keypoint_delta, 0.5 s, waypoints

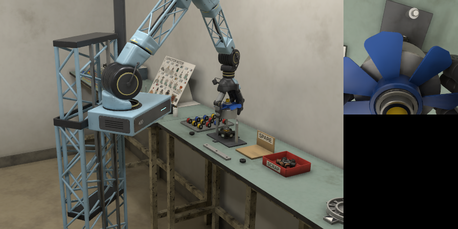R 279 641 2122, 1 100 0, 77 -1 64, 106, tips 0 -64 176, 30 44 178, 0 66 177, -30 45 178. Base. Camera 793, 0 30 96, 100 1 0

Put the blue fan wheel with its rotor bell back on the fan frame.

R497554500510500511489500493t500525499i500484498m500488501r500485498 B500500500
